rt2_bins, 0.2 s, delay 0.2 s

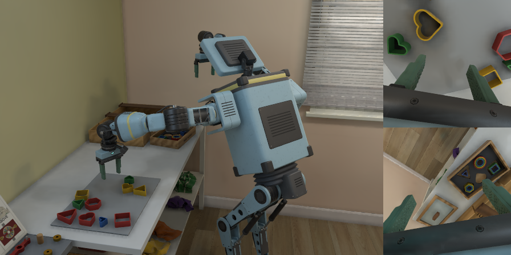R 431 20 411, 0 0 -100, 0 100 0, 110. L 181 750 98, 0 0 -100, -18 98 0, 68. Base. Camera -1164 1330 841, 75 -57 -35, -60 -80 1

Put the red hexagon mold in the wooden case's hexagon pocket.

0 128 128 128 128 128 128 0 110 160 121 128 128 131 97 128 128 128
